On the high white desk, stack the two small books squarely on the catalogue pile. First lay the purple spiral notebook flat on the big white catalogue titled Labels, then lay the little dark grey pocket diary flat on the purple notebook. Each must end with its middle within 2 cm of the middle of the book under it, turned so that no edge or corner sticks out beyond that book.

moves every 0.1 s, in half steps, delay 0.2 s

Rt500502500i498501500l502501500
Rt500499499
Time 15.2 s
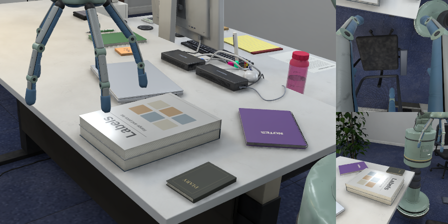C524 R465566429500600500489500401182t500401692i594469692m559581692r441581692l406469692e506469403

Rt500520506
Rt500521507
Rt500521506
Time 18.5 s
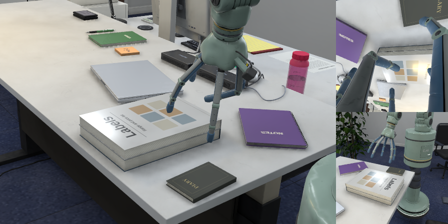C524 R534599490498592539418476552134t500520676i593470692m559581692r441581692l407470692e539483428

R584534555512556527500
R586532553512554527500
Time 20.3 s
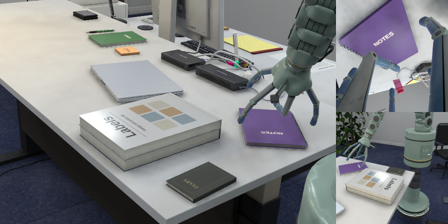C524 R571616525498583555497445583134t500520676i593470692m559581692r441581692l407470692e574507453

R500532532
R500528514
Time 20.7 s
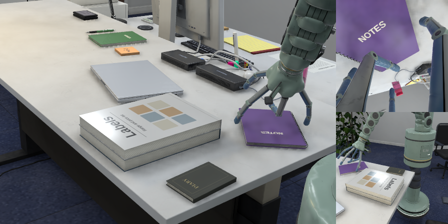C524 R571623533498583556496444583134t500520676i593470692m559581692r441581692l407470692e573515458

hold
hold
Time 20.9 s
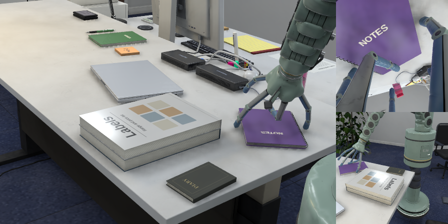C524 R571624533498583556497444583134t500520676i593470692m559581692r441581692l407470692e573516458

Ri498501500l502501500
Ri492503502l508503502
Ri481506505l519506505
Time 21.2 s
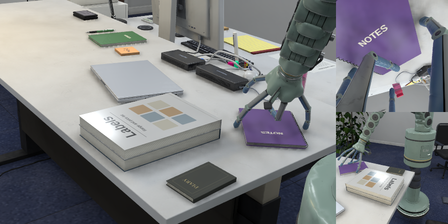C524 R571624533498583556496444583134t500520676i593470692m559581692r441581692l407470692e573516458

Ri481506505l519506505
Ri481506504l519506504
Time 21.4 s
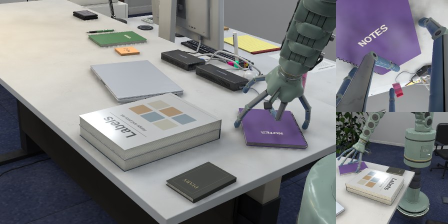C524 R571624533498583556496444583134t500520676i587472693m559581692r441581692l413472693e573516458

Ri481506503l519506503
hold
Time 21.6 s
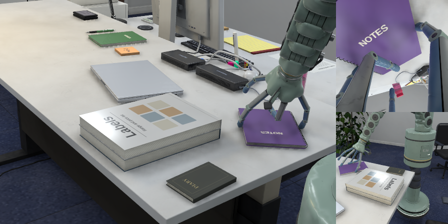C524 R571624533498583556496444583134t500520676i581474695m559581692r441581692l418473695e573516458

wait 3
R498490500
R498478500
R500462500
